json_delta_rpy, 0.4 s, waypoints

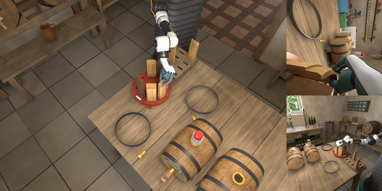R 659 -423 943, 35 -58 -73, 87 50 1, 8, tips 14 36 124, 23 58 125, 6 58 125, -10 43 56, -22 42 51. Base. Camera 1273 -716 1909, -50 14 -85, 34 94 -5

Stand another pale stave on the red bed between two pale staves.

{"arm": {"position": {"x": -1.3, "y": -1.0, "z": -5.5}, "rotation": {"roll": -0.9, "pitch": -0.9, "yaw": -0.5}, "grip": 0.00, "thumb": {"thumb_x": 2.0, "thumb_y": 16.0, "thumb_z": -5.0}, "index": {"index_x": -1.4, "index_y": -8.6, "index_z": -3.0}, "middle": {"middle_x": -0.6, "middle_y": -8.6, "middle_z": -3.9}, "ring": {"ring_x": -0.1, "ring_y": 0.2, "ring_z": -0.1}, "little": {"little_x": 0.7, "little_y": -0.9, "little_z": 0.7}}, "base": {"forward": 0.0, "left": -0.1, "turn_left": 0.0}}
